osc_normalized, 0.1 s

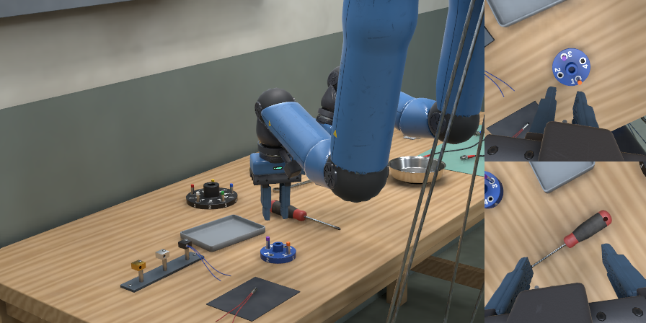R 464 -280 110, 21 32 -93, 84 -55 0, 94. L 415 -34 110, 8 -9 -99, -75 -67 0, 25. Base. Camera -376 1274 685, 53 -80 -29, -84 -54 -3

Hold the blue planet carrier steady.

[0.018, 0.121, -0.019, 0.058, -0.031, 0.145, -1.00, -0.020, -0.011, -0.016, -0.021, -0.003, -0.130, 0.69, 0.000, 0.000, 0.000]
